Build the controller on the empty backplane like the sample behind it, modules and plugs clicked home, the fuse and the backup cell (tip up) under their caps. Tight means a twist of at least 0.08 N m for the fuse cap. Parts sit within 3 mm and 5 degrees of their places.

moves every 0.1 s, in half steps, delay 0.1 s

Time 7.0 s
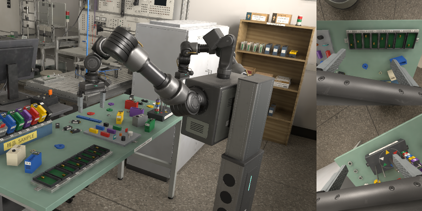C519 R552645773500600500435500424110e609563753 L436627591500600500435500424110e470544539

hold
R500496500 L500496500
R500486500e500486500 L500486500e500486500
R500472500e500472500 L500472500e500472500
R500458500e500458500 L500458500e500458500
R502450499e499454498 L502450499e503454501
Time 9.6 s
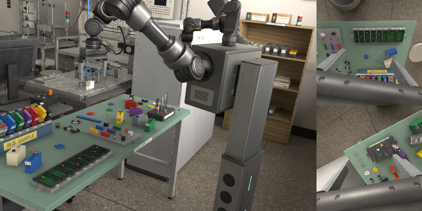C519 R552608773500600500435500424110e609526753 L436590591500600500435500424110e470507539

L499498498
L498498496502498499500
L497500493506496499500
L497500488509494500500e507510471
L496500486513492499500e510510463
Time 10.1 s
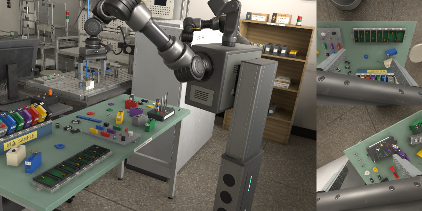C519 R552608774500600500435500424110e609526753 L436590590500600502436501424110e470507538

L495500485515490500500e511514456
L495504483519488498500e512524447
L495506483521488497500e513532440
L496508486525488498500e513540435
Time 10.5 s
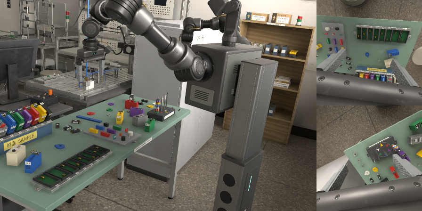C519 R552608773500600500435500424110e609526753 L435590587500599512441510420110e472511529

L498510490529486496500e514546433
L498514495531486495500e511556432
L499516503534488494500e510566434
L501520513536488493500e507580436
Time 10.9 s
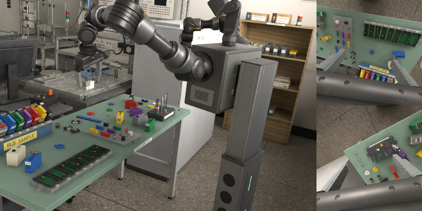C519 R552608773500600500435500424110e609526753 L434592585501595531449527418110e475520515

L502522523540490491500e505592441
L502526534541492489500e498604451
L500534544541492489500e490618463
L498546555538494488500e481624478
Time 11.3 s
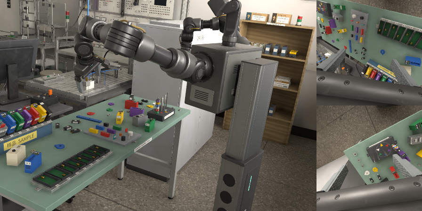C519 R552608773500600500435500424110e609526753 L435597589504583555457551426110e476538504

L497558563534496487500e473632499
L496572570527498488500
L498582580519500489500e464634538
L506594589512504488500e458626558
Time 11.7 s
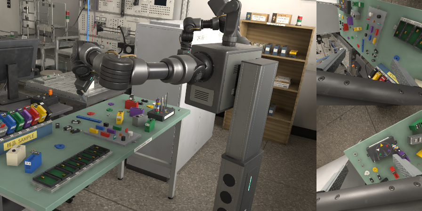C519 R552608773500600500435500424110e609526753 L434606599508569572464570438110e471564503

L519600603508510488500e457618576
L536600617504516489500e456608594
L555594631503522492500e457598611
L576582642502530495500e457582626
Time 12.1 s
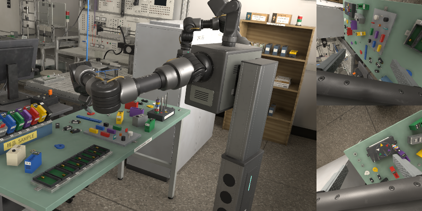C519 R552608773500600500435500424110e609526753 L438628621519561577468578446110e462588517

L593570647500536496500e459564640
L608556647499542498500e462546652
L619544642497548503500e468526661
L624536631498550510500e475506662
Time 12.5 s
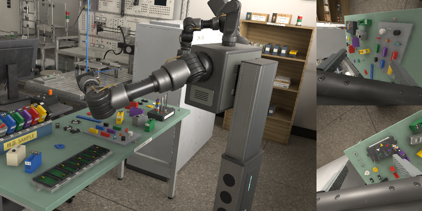C519 R552608773500600500435500424110e609526753 L456643650539559570458580456110e454602545

L621530615496550515500e484488662
L615526598493550518500e493472658
L609524583491550524500e501458657
L593522568491548528500e510446651
